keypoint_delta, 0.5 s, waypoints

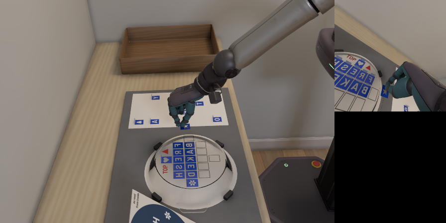R 9 646 735, -7 100 1, -99 -7 11, 0, tips 15 39 124, 17 51 125, 6 44 64, -10 42 58, -22 41 52. Base. Camera 750, -3 63 77, 100 4 0

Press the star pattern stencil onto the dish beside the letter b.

R511521477500500500500500500t501508498i501493497m500500500r500500500l501499500 B500500500
